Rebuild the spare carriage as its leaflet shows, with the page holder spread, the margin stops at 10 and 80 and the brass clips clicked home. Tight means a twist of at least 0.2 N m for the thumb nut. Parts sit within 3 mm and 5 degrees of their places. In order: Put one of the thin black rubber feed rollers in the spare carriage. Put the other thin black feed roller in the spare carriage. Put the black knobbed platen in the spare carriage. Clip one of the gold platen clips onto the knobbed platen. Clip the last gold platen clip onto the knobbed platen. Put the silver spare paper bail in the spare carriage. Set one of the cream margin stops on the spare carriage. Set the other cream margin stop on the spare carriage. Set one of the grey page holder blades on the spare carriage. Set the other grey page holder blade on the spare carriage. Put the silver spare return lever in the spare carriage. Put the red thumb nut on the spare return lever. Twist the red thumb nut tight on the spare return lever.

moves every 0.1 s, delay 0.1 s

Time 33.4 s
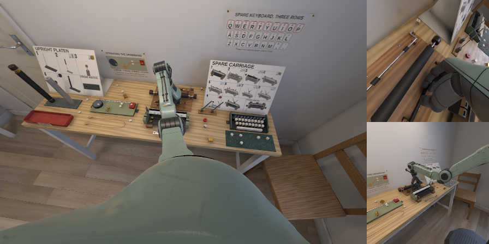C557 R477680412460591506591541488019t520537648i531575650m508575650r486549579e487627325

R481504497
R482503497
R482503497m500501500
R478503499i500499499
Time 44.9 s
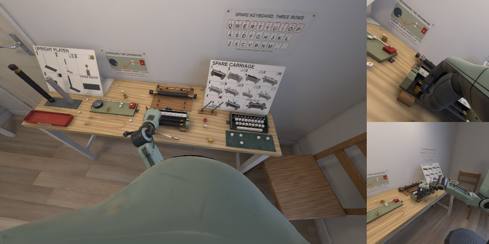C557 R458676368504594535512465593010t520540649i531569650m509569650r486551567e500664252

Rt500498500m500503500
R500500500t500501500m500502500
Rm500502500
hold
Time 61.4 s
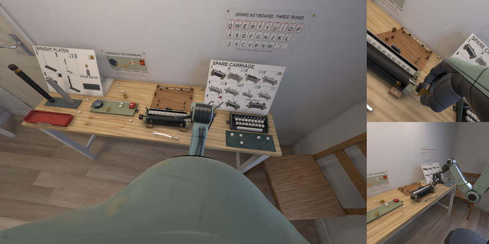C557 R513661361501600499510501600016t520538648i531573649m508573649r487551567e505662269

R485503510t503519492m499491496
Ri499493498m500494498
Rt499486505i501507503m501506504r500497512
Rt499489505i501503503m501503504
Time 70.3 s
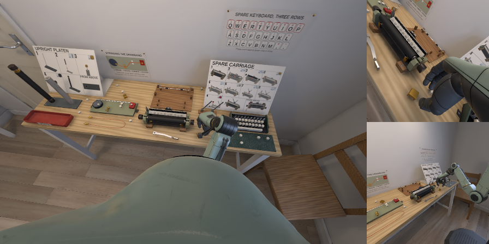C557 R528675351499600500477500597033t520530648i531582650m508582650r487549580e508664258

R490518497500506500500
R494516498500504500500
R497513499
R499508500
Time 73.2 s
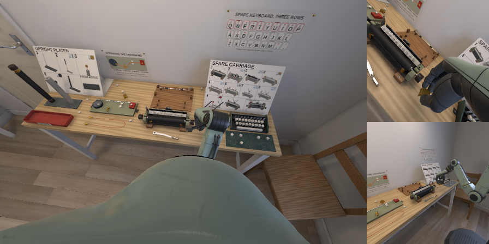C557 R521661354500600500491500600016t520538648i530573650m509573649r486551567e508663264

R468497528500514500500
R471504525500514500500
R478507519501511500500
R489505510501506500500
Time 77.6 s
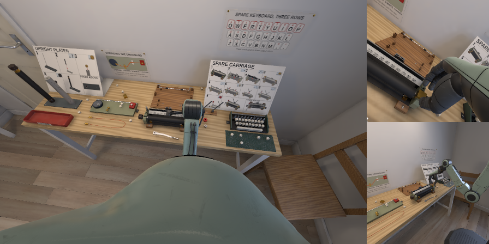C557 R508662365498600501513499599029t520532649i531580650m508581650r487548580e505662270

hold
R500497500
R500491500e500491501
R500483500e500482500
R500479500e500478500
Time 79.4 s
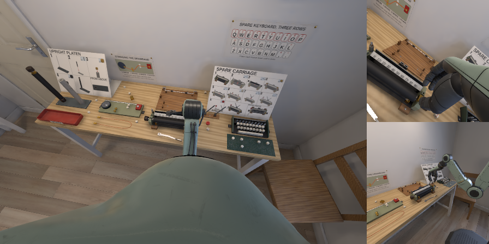C557 R508662365498600501513500599029t520532649i531580650m508581650r487548580e505662270

B483499540
B481499546
R499500499500499500500 B479499550
B477499554
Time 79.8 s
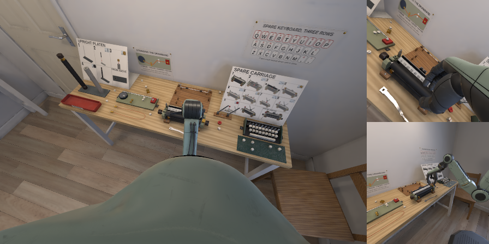C557 R508662365498600501513500599029t520532649i531580650m508581650r487548580e506662271

B475499558
R500499500 B474498562
B473498565
B472498564
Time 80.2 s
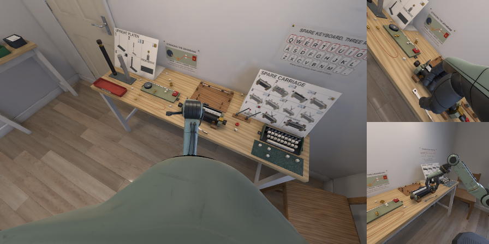C557 R508662365498600501512500599029t520532649i531580650m508581650r487548580e505662270

B472498564
B472498565
B473498565
B473498563
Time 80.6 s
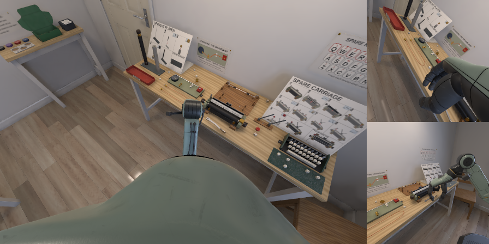C557 R507662365498600501512500599029t520532649i531580650m508581650r487548580e505662270

B474498560
B475498557
B477498554
B479499549
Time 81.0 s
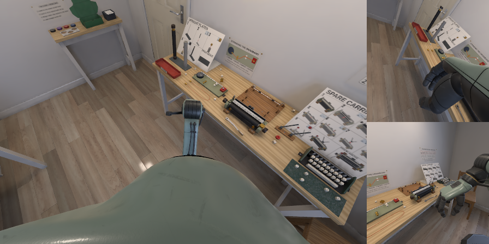C557 R508662366498600501512500599029t520532649i531580650m508581650r487548580e505662270

B482499544
B484499539
B486499534
R501500500 B489499527
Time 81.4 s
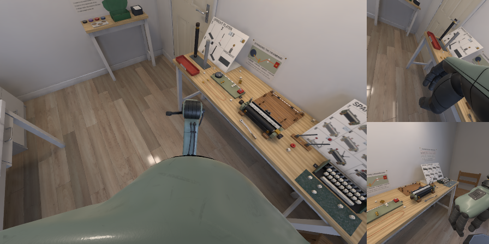C557 R507662365498600501512500599029t520532649i531580650m508581650r487548580e505662271

B492499520
B494499513
R501501501 B497499506
R501500500 B503499501
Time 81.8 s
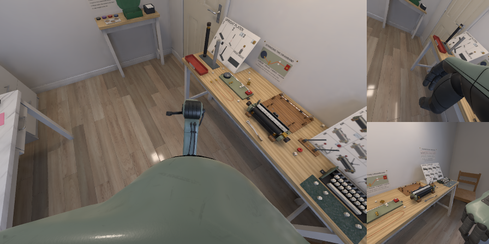C557 R508662366498600501512499599029t520532649i531580650m508581650r487548580e505662270

B510499498
B518499497
B525499497
B532500497
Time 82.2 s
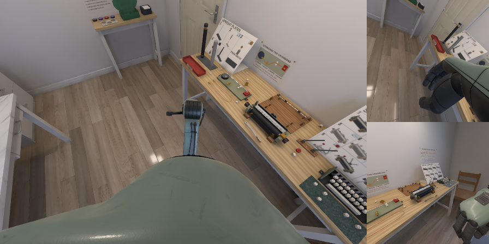C557 R508662366498600501512499599029t520532649i531580650m508581650r487548580e504662269

R500501501 B539500495
B545500490
B550499488
B554499486
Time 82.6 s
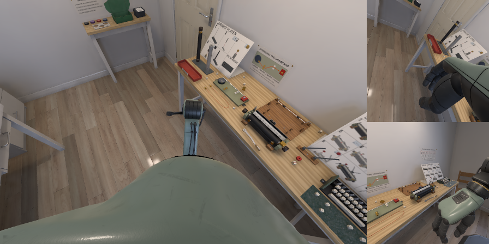C557 R508662366498600501512499599029t520532649i531580650m508581650r487548580e505662270

B557500487
B559500486
R500500500500501500500 B560499483
B561499482
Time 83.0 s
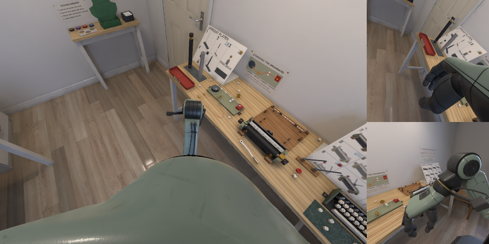C557 R508662365498600501513500599029t520532649i531580650m508581650r487548580e505662270

B561499484
B559500484
B556500485
B553500484
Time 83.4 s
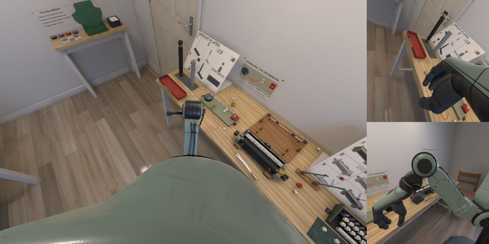C557 R508662365498600501513500599029t520532649i531580650m508581650r487548580e505662269

B548500485
B542500487
B536500488
B530500490
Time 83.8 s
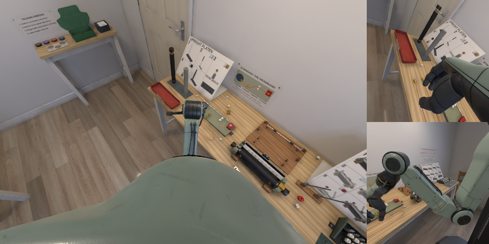C557 R508663365498600500513500599029t520532649i531580650m508581650r487548580e504662267

B522500493
B515500495
hold
hold
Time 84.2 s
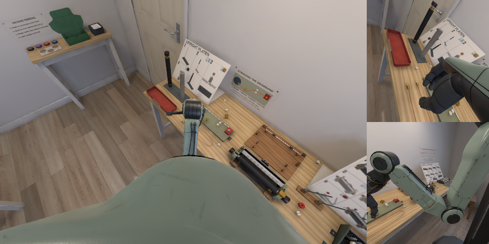C557 R508663365498600500513500599029t520532649i531580650m508581650r487548580e505662269

hold
hold
hold
hold
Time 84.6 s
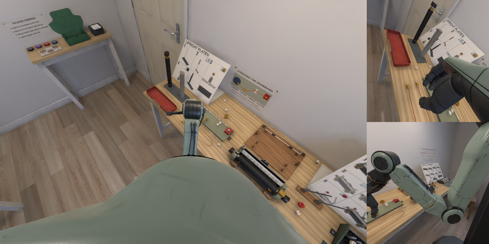C557 R508662365498600501513500599029t520532649i531580650m508581650r487548580e505662270

hold
hold
R515504504500511500500t500498500i500502500m500502500
R530509509500523500500
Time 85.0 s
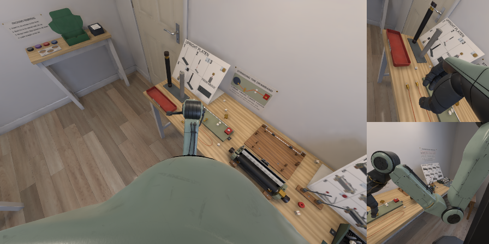C557 R511663366498600501520500598030t520532649i531581650m508581650r487548580e505662270

R536511511500527500500
R537510512500528499500
R537510512500529499500
R537511511500529499500
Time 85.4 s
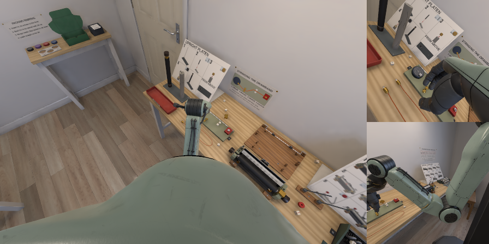C557 R527668371498600501559500581033t520530649i531582650m508582650r487548580e506661274

R538511511500528499500
R538511512499529499500
R538511512499529499500
R538510512500529498500
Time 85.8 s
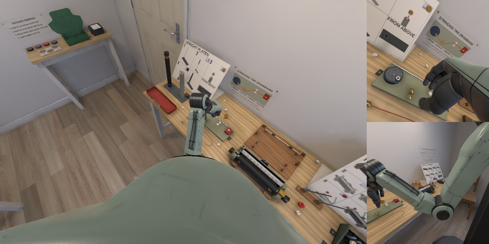C557 R544673376498600501588501548033t520530649i531582650m508582650r487548580e508657283

R538510511500529498500
R538510511500529499500
R538511512500528499500
R537511512500528499500
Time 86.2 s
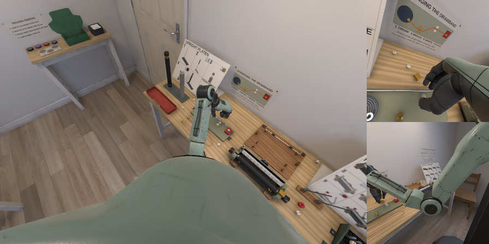C557 R561678381500600501600500506033t520530649i531582650m508582650r487548580e513651296

R535510511500527499500
R532508509499524500500
R519504505500514500500
hold
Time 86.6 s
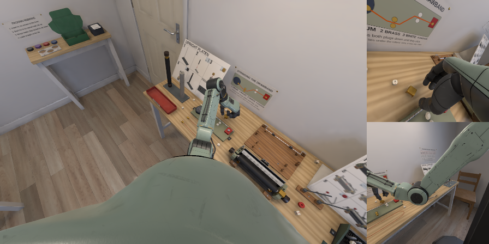C557 R573682385499600500596501473033t520530649i531582650m508582650r487548580e520642308

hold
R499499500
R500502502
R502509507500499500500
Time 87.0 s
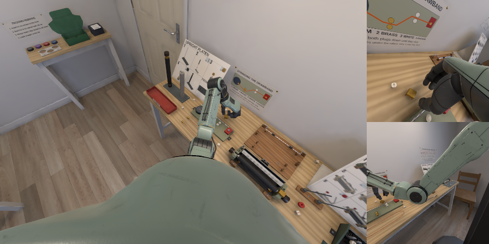C557 R573682385500600500596500473033t520530649i531582650m508582650r487548580e520642308

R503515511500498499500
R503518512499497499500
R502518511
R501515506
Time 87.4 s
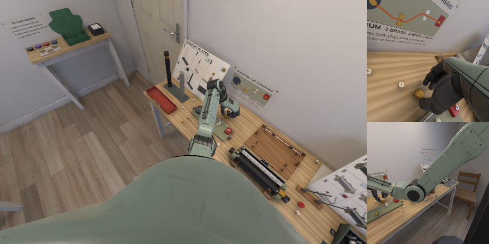C557 R575689390501600499597499476033t520530649i531582650m508582650r487548580e521640311

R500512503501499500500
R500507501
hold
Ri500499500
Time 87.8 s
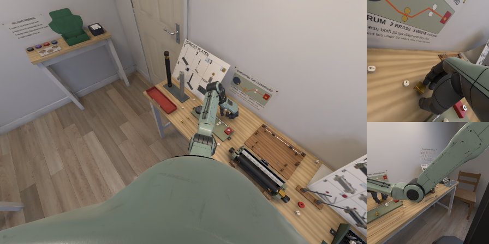C557 R575693391501600500597499477034t520530649i531583650m508582650r487548580e520640311

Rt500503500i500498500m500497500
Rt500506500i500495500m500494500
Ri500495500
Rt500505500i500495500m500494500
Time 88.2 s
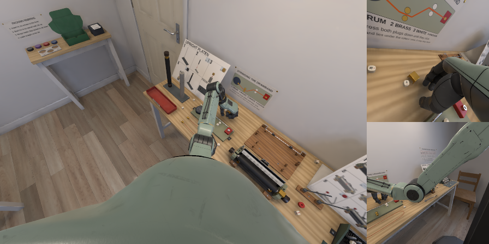C557 R575693391501600500597499477024t520535649i531579650m508578650r487548580e520640311

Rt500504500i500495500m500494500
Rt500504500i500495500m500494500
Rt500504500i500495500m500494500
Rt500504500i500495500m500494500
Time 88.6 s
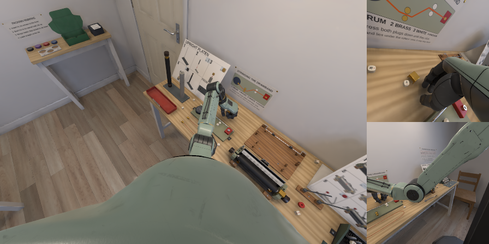C557 R575693391501600500597499477013t520540649i531573650m508571650r487548580e520640311

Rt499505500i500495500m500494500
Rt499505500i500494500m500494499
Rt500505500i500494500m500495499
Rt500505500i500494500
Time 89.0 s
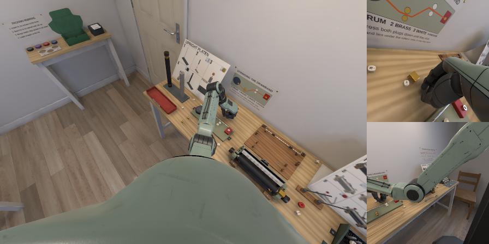C557 R575693391501600500597499477001t519545649i531566650m508563650r487548580e520640311

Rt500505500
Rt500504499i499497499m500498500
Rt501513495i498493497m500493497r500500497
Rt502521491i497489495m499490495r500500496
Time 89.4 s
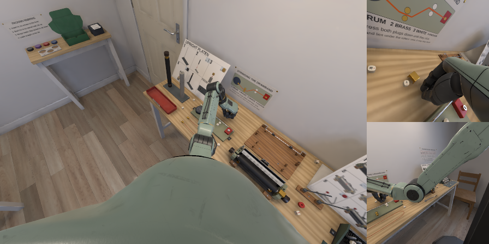C557 R575693391501600500597499477000t519549649i530562650m508562650r487548580e520640311

Rt502517494i498491497m499492496
R500499500500501500500t501512496i499494498m499495497r500500497
R502491502501504500500t501504498i500500499m500501499r500500499
R505483505501507501500t500490500i502512501m500513501r500500502
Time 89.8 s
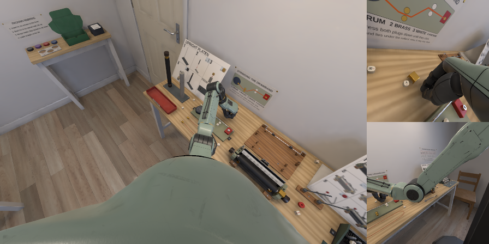C557 R575691391501600500597499474000t519551648i531561650m508561649r487548575e521639312

R509483509502511502500t500481500i501516501m500514500r500500505
R511487512503515502500t499480501i501516501m500512500
R512488513504517502500t500487501i499511500m500511501
R511488511504516501500t500496501m501507501
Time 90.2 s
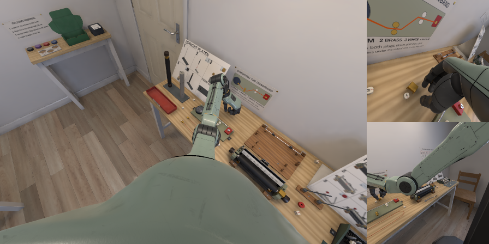C557 R579685396498600505589504454026t519532648i532578650m508576649r487548580e526628321

R507492506502510501500
hold
hold
hold
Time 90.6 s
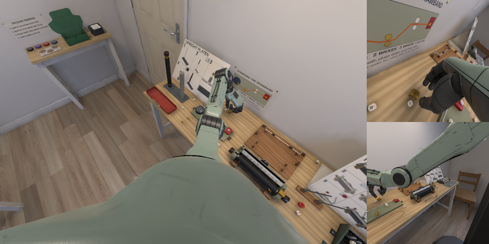C557 R581683398498600507584506446030t519532649i531581650m509580650r487548580e528624325

R503510506500499499500
R506520511
R506521510500499500500
R504519505
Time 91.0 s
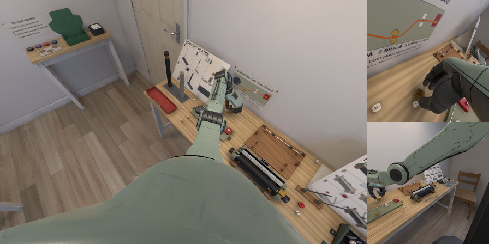C557 R583689401498600507585505447030t519532649i531581650m509580650r487548580e529617329

R501513502
hold
Rt500505500i500497500m500497500
Rt500507500i500494500m500495500
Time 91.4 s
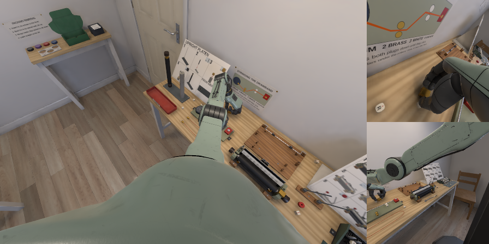C557 R584692402498600507585505448029t519533649i531581650m509580650r487548580e530615331

Rt500507500m500495500
Rt500507500i500494500m500494500
Rt500506500i500494500m500494500
Rt501508498i500496499m499497499r500500499
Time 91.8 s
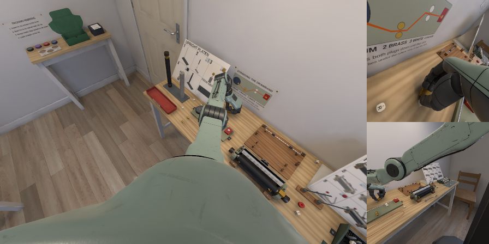C557 R584692402498600508585505448019t519537650i531575651m509575651r487548580e530615330

Rt502520493i499492497m499492496r500500497
Rt503531487i498487494m499487493r500500496
R500502499t504532487i497485494m499486493
Rt504532487i497483494m499485493r500500496
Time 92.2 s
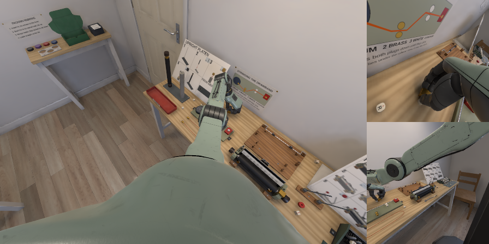C557 R584692402498600508585505448015t519540649i531574650m508574650r487548576e530615330

hold
Rr500500497
Rr500501497
R500498499
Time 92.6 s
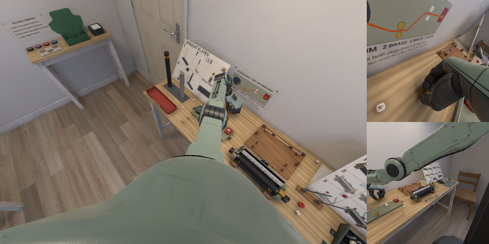C557 R584692402498600508585505448015t519540649i531573650m508574650r487549573e530615330

R500484499500499499500r500501497
R500470499
R500456500500498500500m499488495r500501497
R500448500500497500500
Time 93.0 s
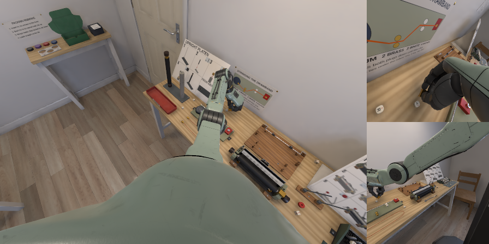C557 R583680402499600508586505449005t519545647i530569649m508570648r487550569e529620327

R501448497499497500500
R503451495499497500500r500501499
R506461489499494500500
R508472484500491501500
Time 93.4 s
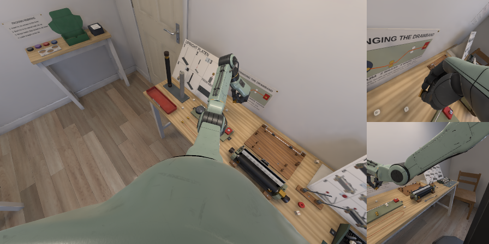C557 R585659399499600507589505455005t519545647i530568649m508570648r486551568e529622325

R510482480500487501500
R511489477499483500500
R511495474499482500500
R512498472500482500500
